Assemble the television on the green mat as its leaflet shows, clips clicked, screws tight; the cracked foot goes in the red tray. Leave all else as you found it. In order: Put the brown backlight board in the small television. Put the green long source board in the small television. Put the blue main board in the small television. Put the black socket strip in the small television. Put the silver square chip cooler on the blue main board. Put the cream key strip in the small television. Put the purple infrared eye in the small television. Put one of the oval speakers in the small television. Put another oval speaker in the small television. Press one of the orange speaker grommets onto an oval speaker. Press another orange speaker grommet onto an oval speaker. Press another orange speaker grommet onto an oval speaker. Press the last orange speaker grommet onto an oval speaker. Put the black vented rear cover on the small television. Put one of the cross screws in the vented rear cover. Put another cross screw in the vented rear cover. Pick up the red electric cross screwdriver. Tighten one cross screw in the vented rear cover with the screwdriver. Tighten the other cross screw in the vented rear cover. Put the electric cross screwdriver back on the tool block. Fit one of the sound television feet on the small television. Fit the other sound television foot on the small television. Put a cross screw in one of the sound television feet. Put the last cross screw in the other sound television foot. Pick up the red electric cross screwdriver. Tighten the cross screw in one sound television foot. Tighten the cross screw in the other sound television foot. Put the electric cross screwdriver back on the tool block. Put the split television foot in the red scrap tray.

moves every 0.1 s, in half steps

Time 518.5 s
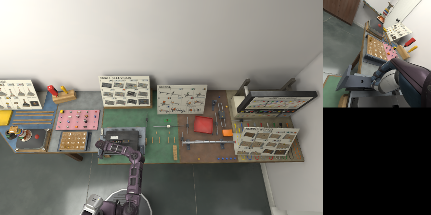C564 R385906352498600497413500549002t513531604i520546606m506546605r491534552l482533547e465842318

hold
R499500497
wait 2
Rt500503499i500499499
Rt500501500i500499500m500499500
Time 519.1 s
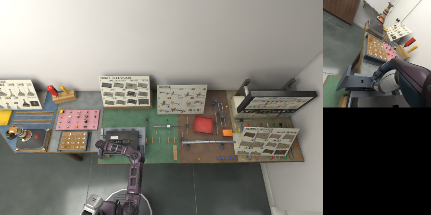C564 R385906352498600497413500549002t513531604i520546605m506546605r491534552l482533547e465842318

Rt500499500i500501500m500501500
Rt500497500i500503500m500504500
Rt500495500i500505500m500506500
Ri500505500
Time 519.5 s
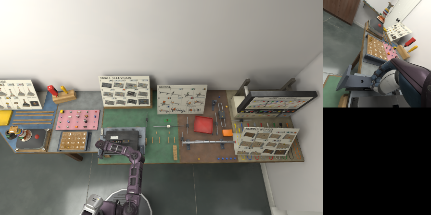C564 R385907352498600497413500549009t513528605i520549606m506550605r491534552l482533547e465842318

Rt500496500
Rt500499500m500502500
R499498497
R499492497t500501500
R498482499
